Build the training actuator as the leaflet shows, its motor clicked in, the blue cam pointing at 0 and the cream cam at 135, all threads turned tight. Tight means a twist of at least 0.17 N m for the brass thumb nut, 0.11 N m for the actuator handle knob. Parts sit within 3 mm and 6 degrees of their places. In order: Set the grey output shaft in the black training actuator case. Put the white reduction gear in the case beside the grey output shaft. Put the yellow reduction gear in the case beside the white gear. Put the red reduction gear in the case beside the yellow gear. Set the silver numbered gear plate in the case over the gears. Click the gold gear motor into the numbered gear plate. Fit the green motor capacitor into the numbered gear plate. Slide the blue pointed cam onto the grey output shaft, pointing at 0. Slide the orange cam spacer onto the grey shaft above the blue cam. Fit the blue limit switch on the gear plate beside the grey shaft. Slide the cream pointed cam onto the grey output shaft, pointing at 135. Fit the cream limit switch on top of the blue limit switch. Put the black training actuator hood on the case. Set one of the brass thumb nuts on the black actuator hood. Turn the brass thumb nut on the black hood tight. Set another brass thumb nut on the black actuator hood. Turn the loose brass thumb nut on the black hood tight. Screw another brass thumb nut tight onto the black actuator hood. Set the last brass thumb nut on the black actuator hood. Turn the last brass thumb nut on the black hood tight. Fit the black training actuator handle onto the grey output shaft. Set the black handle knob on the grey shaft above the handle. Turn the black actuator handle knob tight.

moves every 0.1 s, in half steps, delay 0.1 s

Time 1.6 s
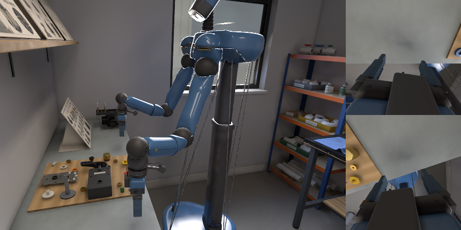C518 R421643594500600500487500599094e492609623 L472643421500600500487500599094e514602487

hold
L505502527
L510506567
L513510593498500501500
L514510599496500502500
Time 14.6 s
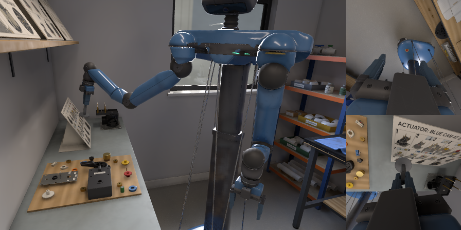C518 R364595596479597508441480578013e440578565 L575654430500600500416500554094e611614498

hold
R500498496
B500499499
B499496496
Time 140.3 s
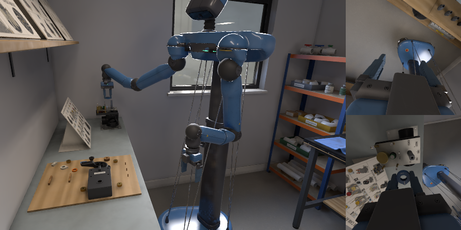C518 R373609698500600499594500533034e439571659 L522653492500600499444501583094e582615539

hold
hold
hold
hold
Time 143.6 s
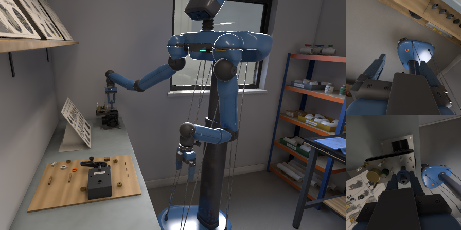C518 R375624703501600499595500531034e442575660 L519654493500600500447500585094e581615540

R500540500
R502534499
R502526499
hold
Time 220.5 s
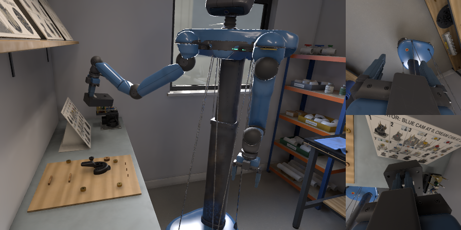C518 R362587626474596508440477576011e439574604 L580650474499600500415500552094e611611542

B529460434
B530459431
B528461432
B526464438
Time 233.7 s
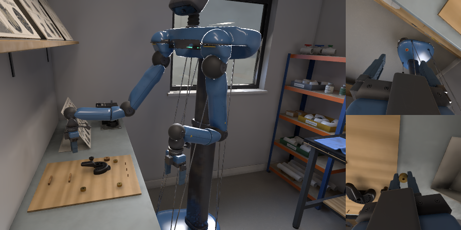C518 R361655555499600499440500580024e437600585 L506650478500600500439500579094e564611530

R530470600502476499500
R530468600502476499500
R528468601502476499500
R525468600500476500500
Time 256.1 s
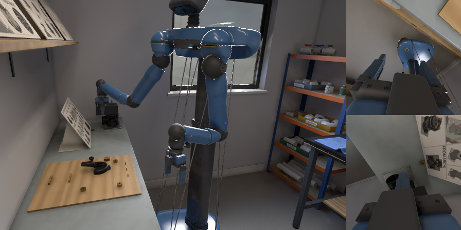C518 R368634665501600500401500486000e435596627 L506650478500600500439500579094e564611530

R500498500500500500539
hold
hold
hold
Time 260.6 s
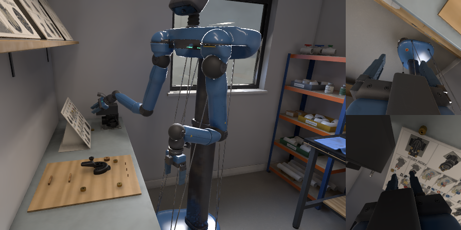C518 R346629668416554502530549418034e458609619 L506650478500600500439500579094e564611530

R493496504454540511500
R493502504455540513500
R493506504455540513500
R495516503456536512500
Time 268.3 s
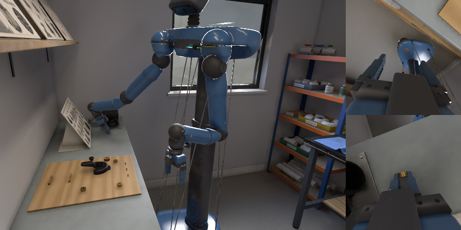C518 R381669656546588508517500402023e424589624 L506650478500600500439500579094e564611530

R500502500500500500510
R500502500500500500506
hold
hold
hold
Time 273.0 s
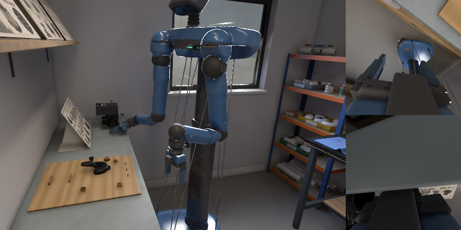C518 R383665656410541483518500402024e479614605 L506650478500600500439500579094e564611530

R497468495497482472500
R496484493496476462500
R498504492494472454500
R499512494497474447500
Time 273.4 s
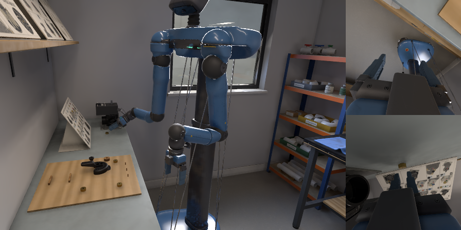C518 R382661655425559470531491405006e473613612 L507650478500600500439500579094e564611530

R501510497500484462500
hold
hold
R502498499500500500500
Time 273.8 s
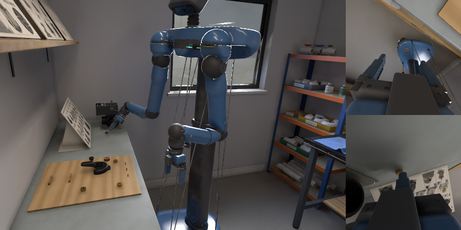C518 R382662654443573463538483409000e468611616 L506650478500600500439500579094e564611530

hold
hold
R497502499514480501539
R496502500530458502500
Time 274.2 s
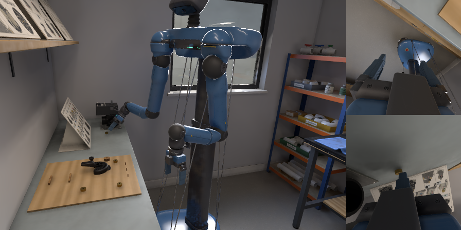C518 R382662654444574463540484410000e467611617 L506650478500600500439500579094e564611530

R496502500536450504500
R495502498536450504500
R496502497535450502500
R495500498532448501500
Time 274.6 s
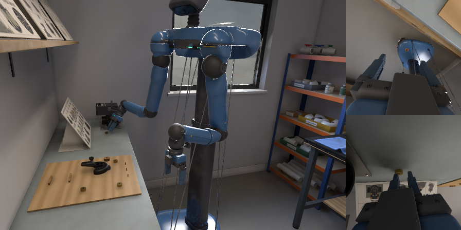C518 R381663654456583465571508430039e463610618 L506650478500600500439500579094e564611530

R494502501530448500500
R494502501530448502500
R496500500530446500500
R496502500527446499500
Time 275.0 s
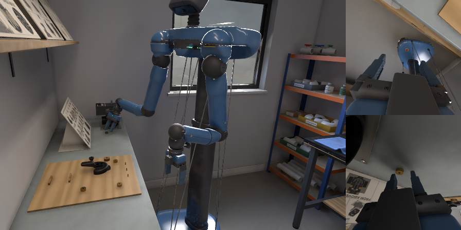C518 R380663654468590470592521467039e459609620 L506650478500600500439500579094e564611530

R496502500527446499500
R496500500526446498500
R494500501523446497500
R494502501521444498500
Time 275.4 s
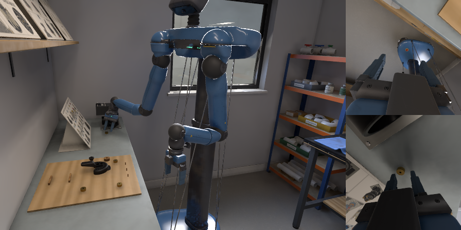C518 R379664654481596478597522512039e454607620 L506650478500600500439500579094e564611530

R494500501520444496500
R494500501520446496500
R494500501520448494500
R496500502517452493500
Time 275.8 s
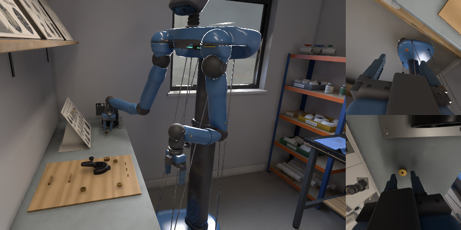C518 R377664654491599488583514554039e450606619 L506650478500600500439500579094e564611530

R496500502514454493500
R496500502512458493500
R496498500511466494500
R496498502509474495500
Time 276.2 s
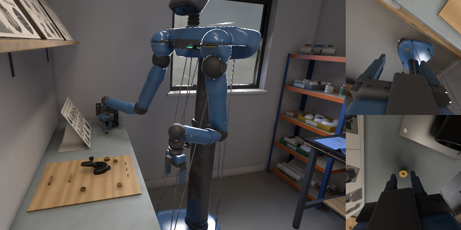C518 R376664655499600497561503579039e448605619 L506650478500600500439500579094e564611530

R498500501505484497500
hold
hold
R502512499
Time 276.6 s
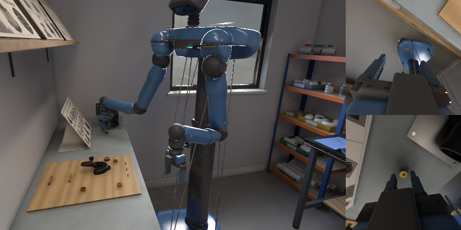C518 R376664655501600500552500585039e447605618 L506650478500600500439500579094e564611530

R503524501
R503528501499500503500
R500524500
R500514500
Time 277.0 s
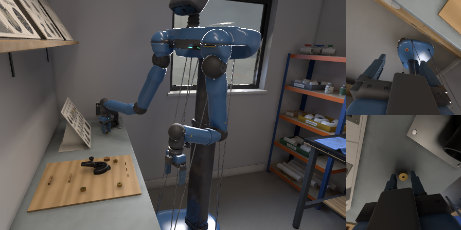C518 R376669655500600500553500585039e448605618 L506650478500600500439500579094e564611530

hold
hold
R500500500500500500461
hold
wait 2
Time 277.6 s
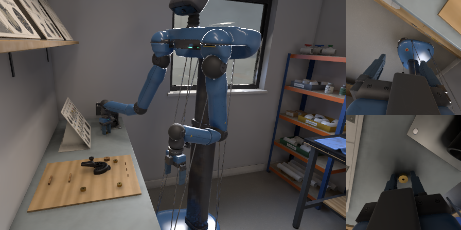C518 R376670655500600500553501585039e447605618 L506650478500600500439500579094e564611530

hold
hold
hold
hold
R500490500
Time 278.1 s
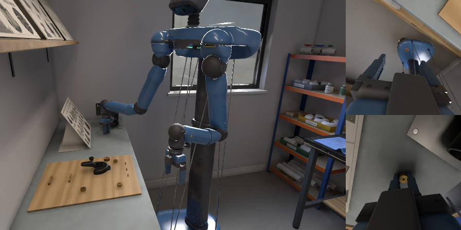C518 R376670655499600500553501585023e447605618 L506650478500600500439500579094e564611530

R500476500
R502444499
R500410500
R499394507
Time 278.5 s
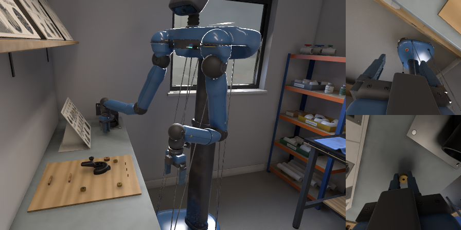C518 R376661655499600500552501585023e448605618 L506650478500600500439500579094e564611530

R496396514499498498500
R493414522499486498500
R492434527500470500500
R492454524503454501500
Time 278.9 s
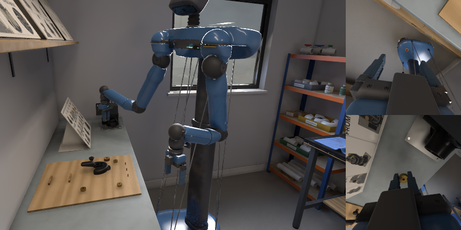C518 R375641658499600500546501589023e443602622 L506650478500600500439500579094e564611530

R492464523505442504500
R492470524505438506500
R492470527505438506500
R490472528506438503500
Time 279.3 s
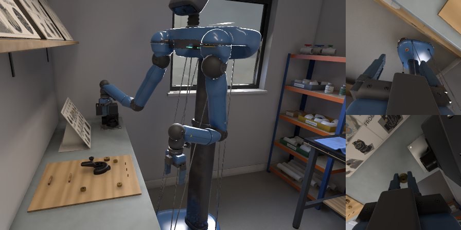C518 R373633664496600502504498600023e441600625 L506650478500600500439500579094e564611530

R491474530507438501500
R489474531507438501500
R490476532507438501500
R491476534506438499500
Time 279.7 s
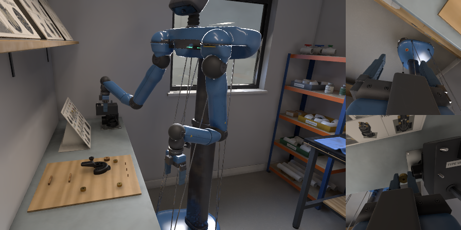C518 R371627670493600504457493590023e438597629 L506650478500600500439500579094e564611530

R491476534506438499500
R488474533506438499500
R490476532507438496500
R490476532507438496500
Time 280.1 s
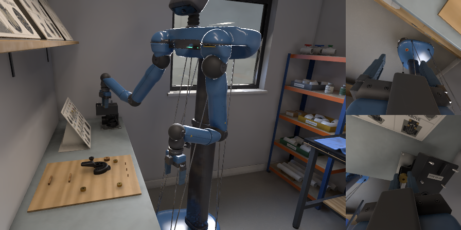C518 R369622678492600505420491560023e434593633 L506650478500600500439500579094e564611530

R490476532505438497500
R491478530505440497500
R493480529504442495500
R493484526502448495500
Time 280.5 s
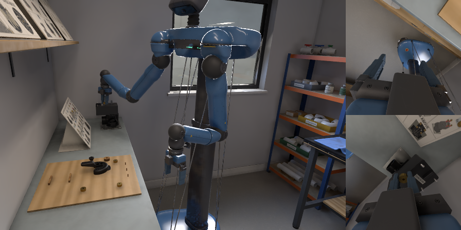C518 R367617685492600505402492517023e431588638 L506650478500600500439500579094e564611530

R496490522501458493500
R497498515499470494500
R498504510497480495500
R500512504497490495500
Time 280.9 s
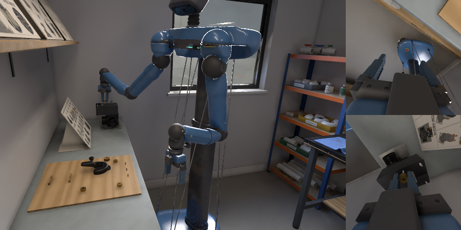C518 R366616689496600503401496488023e428583642 L506650478500600500439500579094e564611530

R501514502497498495500
R502510499495500496500
R502506499496500497500
R500504500
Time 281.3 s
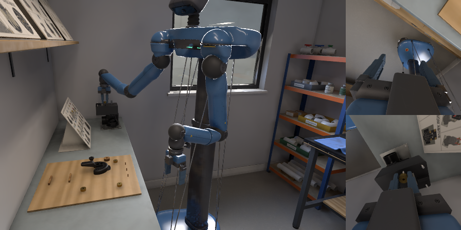C518 R366619690500600500401500486023e427582643 L506650478500600500439500579094e564611530

hold
hold
hold
R500502500
R500506500
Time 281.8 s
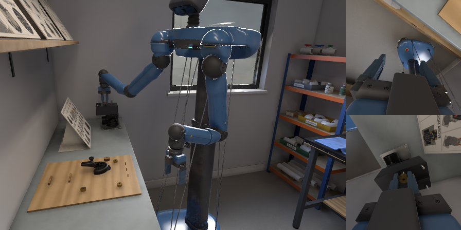C518 R366619690500600500401500486023e427582643 L506650478500600500439500579094e564611530

R499512498499500498500
R500512500
R500508500
R502502499
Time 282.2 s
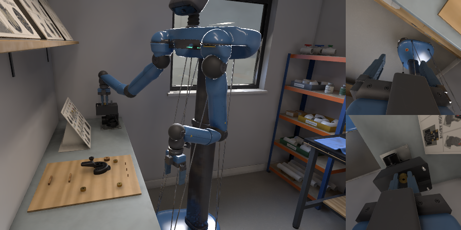C518 R366622690501600500401500486023e427582643 L506650478500600500439500579094e564611530

hold
hold
R500506500
R500510500
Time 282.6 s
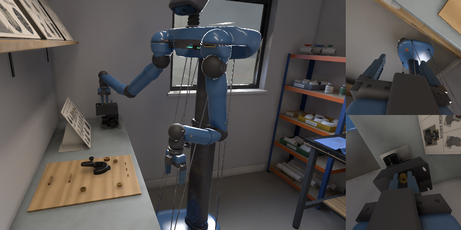C518 R366622690501600500401500486023e427582642 L506650478500600500439500579094e564611530

R500508500
hold
hold
R502502499500540500500
R502502499500578500500
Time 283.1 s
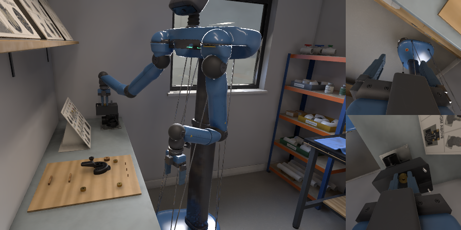C518 R366623690500600500401500490023e427582642 L506650478500600500439500579094e564611530

R502502499500590500500
R502502499502592499500
R502502499502592499500
R502502499500592500500
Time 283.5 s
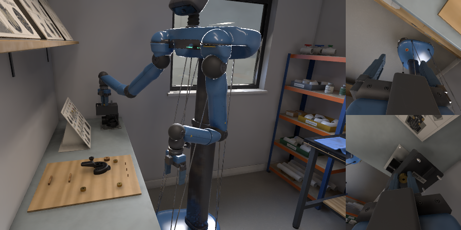C518 R366623690500600500416500555023e427583642 L506650478500600500439500579094e564611530

R502502499500592500500
R502502499500586500500
R502502499500554500500
hold
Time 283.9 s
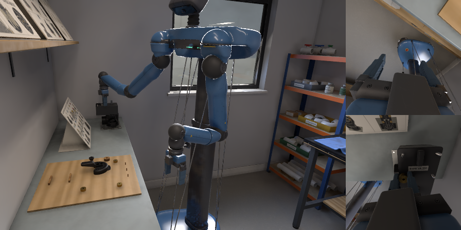C518 R366623690500600500466500594023e427582642 L506650478500600500439500579094e564611530

hold
hold
R502502499500500500510
R502502499500500500505
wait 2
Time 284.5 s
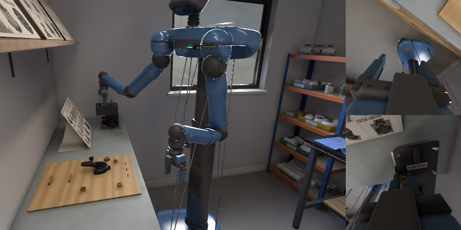C518 R366623690500600500469501595024e427583642 L506650478500600500439500579094e564611530

hold
hold
R509498504
R525500509
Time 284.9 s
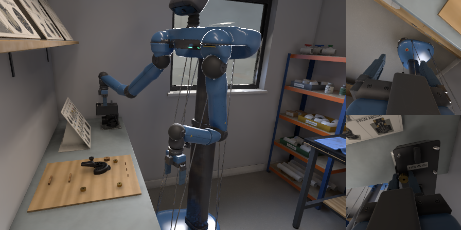C518 R366623690500600500469500595028e428583642 L506650478500600500439500579094e564611530

R529500512
R515500510
R483500502
R446500488
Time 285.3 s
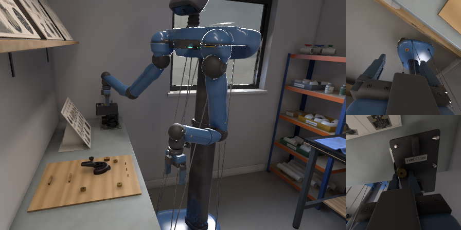C518 R370624692500600500469500595028e429584643 L507650478500600500439500579094e564611530

R440498480
R466500479
R513502491
R557500510
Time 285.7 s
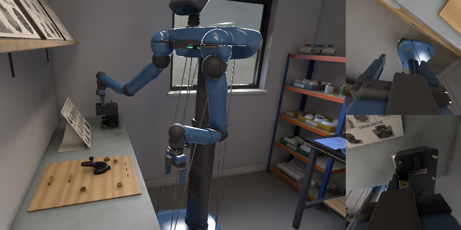C518 R361624687501600500469500595029e426582642 L506650478500600500439500579094e564611530

R563498521
R534496521
R488496507
R443500490
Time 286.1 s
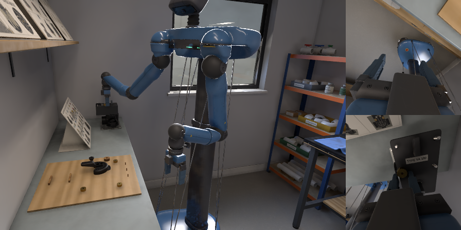C518 R370623692500600500469500595028e429584643 L507650478500600500439500579094e564611530

R437502479
R466502479
R513502491
R557498510
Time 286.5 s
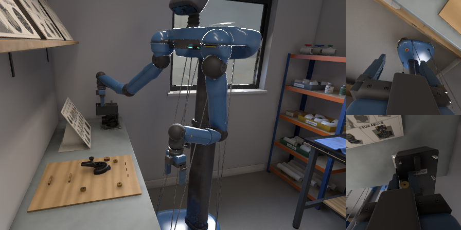C518 R361624687501600500469501595028e426582642 L506650478500600500439500579094e564611530

R565496520
R535496520
R489498508
R443500490
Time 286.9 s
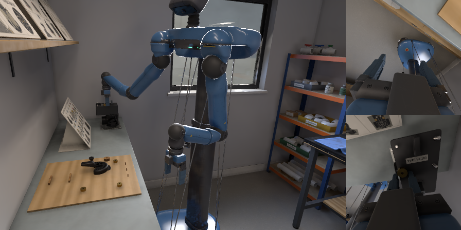C518 R370623692500600500469500595028e429584643 L507650478500600500439500579094e564611530

R437502479
R466502479
R515502490
R559498510
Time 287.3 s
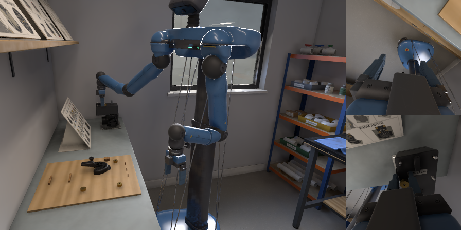C518 R361624687501600500469501595028e426582641 L506650478500600500439500579094e564611530

R565496520
R535496520
R487498509
R443500490
